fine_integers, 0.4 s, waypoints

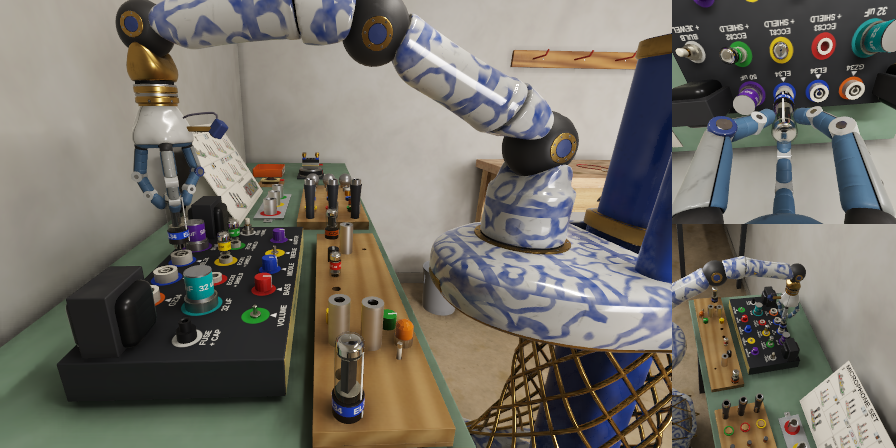R 677 16 171, -1 0 -100, 57 82 -1, 25, tips 0 -20 146, 19 10 147, -18 10 147. Base. Camera 435 577 318, -5 -95 -32, -100 5 1
67696,1554,17089,-9427,-29852,83,2541,0,-2023,14632,1852,1040,14679,-1786,1035,14663,0,0,0

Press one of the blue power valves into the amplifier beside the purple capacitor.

67716,1563,16365,-9543,-29769,-32,1082,0,-1707,14511,1473,887,14502,-1435,764,14528,4,-7,-1
